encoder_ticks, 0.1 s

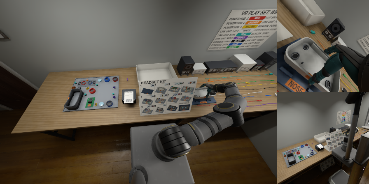R joints 78 74 42 50 -7 47 -67, 437 -457 862, 0 0 -100, 100 3 0, 81, tips 13 -14 102, 18 91 103, 3 90 105. Torso joints 576. Base. Head -5 55. Camera 11 151 1538, 57 -5 -82, -9 -100 0
2939,2895,2530,2619,1963,2578,1286,81,13,-14,102,18,91,103,3,90,105,576,0,0,2048,1990,2674

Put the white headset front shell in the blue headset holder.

2937,2909,2527,2618,1962,2566,1279,77,13,4,106,16,79,107,3,85,106,576,0,0,2048,1990,2674
